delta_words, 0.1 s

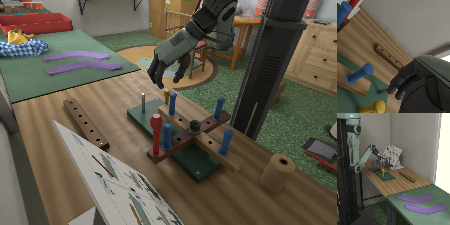R 13 297 585, -9 96 27, -91 3 -41, 38, tips 19 28 149, 31 84 150, 8 85 150, -13 49 79. Base. Camera 448, 3 59 81, 100 -5 0

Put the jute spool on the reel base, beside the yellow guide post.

R up 6 near 6 ccw 1 tipright 1 open 1t500499500i500502500m500501500r500500499 B500500500
